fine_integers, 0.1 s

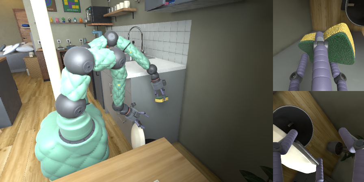R 454 28 618, 72 -3 -69, 69 -3 73, 84. L 657 121 739, 37 -7 -93, -84 -46 -30, 52. Camera 90 -777 1227, 33 86 -38, 93 -37 -2
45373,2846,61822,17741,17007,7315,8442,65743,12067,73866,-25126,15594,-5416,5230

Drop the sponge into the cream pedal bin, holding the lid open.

45340,2817,62071,17792,16980,7287,7693,65731,12052,73889,-25124,15596,-5419,5016
